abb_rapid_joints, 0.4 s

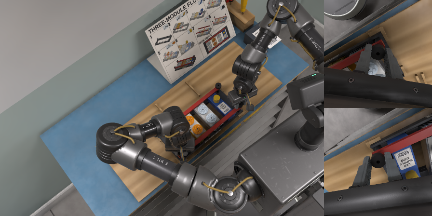R joints 104 7 -124 125 -55 -5 -149, 381 -98 93, -1 0 -100, 17 99 0, 27. L joints 96 34 -116 137 -71 -13 152, 357 232 92, 0 0 -100, 62 78 0, 25. Torso joints 770. Base. Camera -57 468 1499, 40 -18 -90, -57 -82 -9
T_ROB_R: MoveAbsJ [104.3,6.9,-124.0,124.5,-55.4,-4.9,-148.8], vmax, fine, tool0;
T_ROB_R: g_MoveTo 26.9;
T_ROB_L: MoveAbsJ [96.2,33.6,-115.9,137.4,-70.5,-12.9,151.9], vmax, fine, tool0;
T_ROB_L: g_MoveTo 25.1;
Set_torso [770.4];
Set_base [0.0,0.0,0.0];

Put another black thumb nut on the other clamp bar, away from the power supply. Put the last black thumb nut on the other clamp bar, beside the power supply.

T_ROB_R: MoveAbsJ [103.1,6.7,-124.5,123.9,-55.3,-6.0,-149.2], vmax, fine, tool0;
T_ROB_R: g_MoveTo 1.4;
T_ROB_L: MoveAbsJ [95.0,33.7,-116.2,136.7,-70.3,-13.9,151.0], vmax, fine, tool0;
T_ROB_L: g_MoveTo 1.3;
